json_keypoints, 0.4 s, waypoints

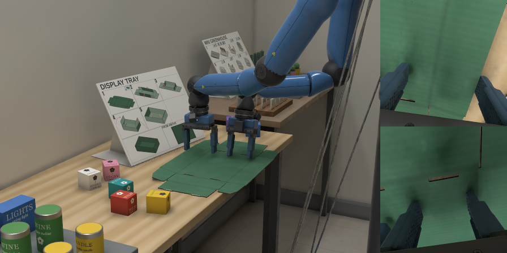R 380 -13 18, 3 24 -97, -99 13 0, 62. L 522 -10 26, -4 0 -100, 99 -13 -4, 94. Base. Camera -61 1821 653, 31 -91 -27, -95 -32 0
{"right": {"points": [376.4, -42.5, 133.9, 421.1, -18.8, 17.5, 339.4, -7.7, 17.6]}, "left": {"points": [526.4, -10.0, 145.8, 578.3, -17.3, 23.7, 465.3, -2.7, 28.0]}, "base": [0.0, 0.0, 0.000]}

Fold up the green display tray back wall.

{"right": {"points": [376.7, -42.8, 120.8, 421.5, -18.8, 4.6, 339.8, -7.6, 4.7]}, "left": {"points": [526.9, 9.3, 162.4, 575.9, 1.3, 39.2, 463.0, 16.0, 46.1]}}
